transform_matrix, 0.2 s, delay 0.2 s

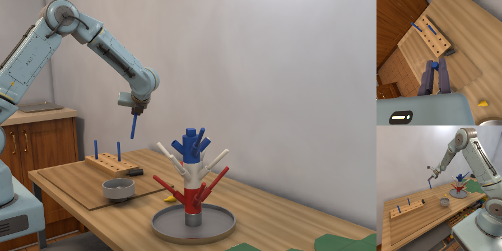R 623 144 284, 24 72 -65, 86 -47 -21, 10. Base. Camera -105 -1153 521, 58 79 -20, 80 -60 -3
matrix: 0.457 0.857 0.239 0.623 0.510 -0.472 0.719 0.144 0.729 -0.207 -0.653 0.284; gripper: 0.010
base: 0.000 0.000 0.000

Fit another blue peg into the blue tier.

matrix: 0.685 0.682 0.255 0.643 0.444 -0.669 0.596 0.051 0.577 -0.295 -0.762 0.336; gripper: 0.000
